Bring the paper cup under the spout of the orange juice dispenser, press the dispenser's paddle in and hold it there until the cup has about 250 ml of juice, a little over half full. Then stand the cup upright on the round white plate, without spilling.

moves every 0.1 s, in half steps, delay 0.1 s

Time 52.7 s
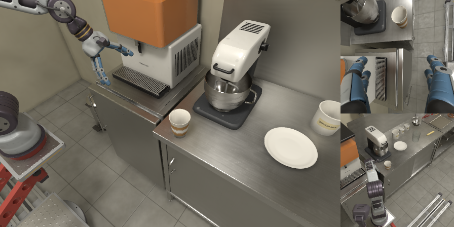C546 R445613419546589506447533422126t518426647i518574647m482574647r482426647e335524377

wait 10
B500498496
B500494487
B500488473
B500482460
B501476449
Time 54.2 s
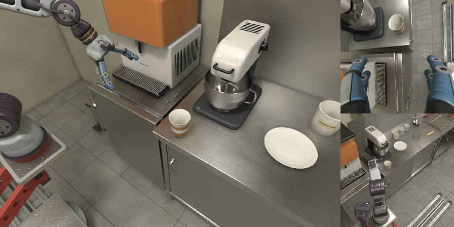C546 R453613408546589503443533425126t518426647i518574647m482574647r482426647e339524374

B502471440
B503468433
B505466428
B508466426
B510466426
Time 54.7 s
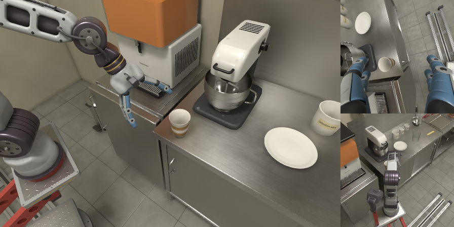C546 R483613358546589492426533441126t518426647i518574647m482574647r482426647e363524354

B510468429
B511471434
B512476442
B510480452
B508485463
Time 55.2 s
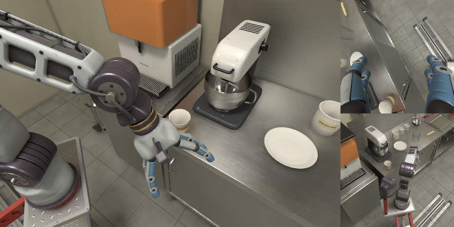C546 R504613306542589481414533461126t518426647i518574647m482574647r482426647e387524330

B506491476
B503496489
hold
hold
hold
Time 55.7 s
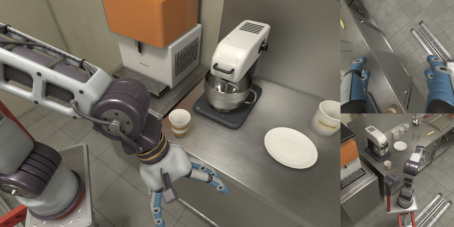C546 R507613292541589478412533467126t518426647i518574647m482574647r482426647e393524322

hold
hold
R503502505496494497500
R505502511495488494500
R507504519492480488500
R509508522489474486500
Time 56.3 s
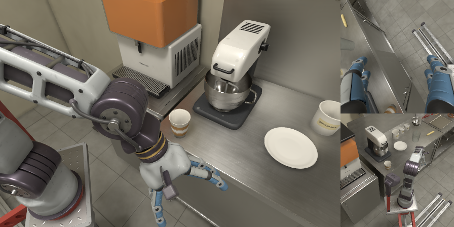C546 R507613294544587478414534462126t518426647i518574647m482574647r482426647e392524322

R510510526486472485500
R512510530486470485500
R511512532485470483500
R511514532486470485500
R510514535487468486500
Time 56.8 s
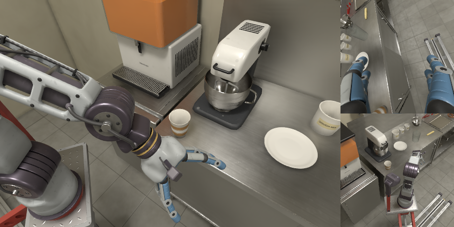C546 R511615301561577481433538437126t518426647i518574647m482574647r482426647e388524322

R510516535487468486500
R510518535487468486500
R511520537487468486500
R511520537488466488500
R511520537488466488500
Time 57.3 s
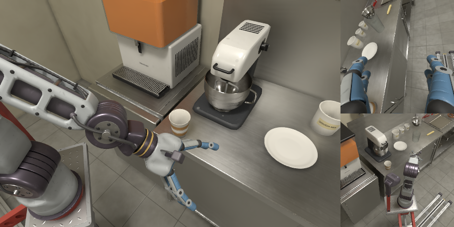C546 R514619311574567493460535415126t518426647i518574647m482574647r482426647e389524322

R511522537489466490500
R508524536488466493500
R508522536488466493500
R508522536489466492500
R508524534489466492500
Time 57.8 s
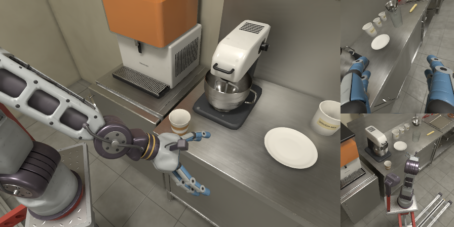C546 R517625321579560510492526404126t518426647i518574647m482574647r482426647e396524321

R507524532489466492500
R504522531491464491500
R501524530491464491500
R498524532491464491500
R496524533493464490500
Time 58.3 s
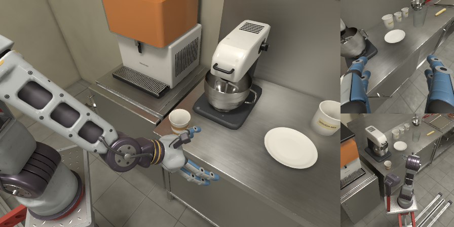C546 R519631331577556531526516405126t518426647i518574647m482574647r482426647e408525320

R491526531494466492500
R489528532496466491500
R485528534497464490500
R481528534498464492500
R477528535498464492500
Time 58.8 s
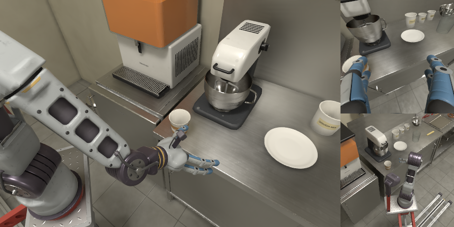C546 R516638341568551552557507418126t518426647i518574647m482574647r482426647e420527317

R475532536500462491500
R472532538503462492500
R470532539504464494500
R469534542505464493500
R469536542507464492500
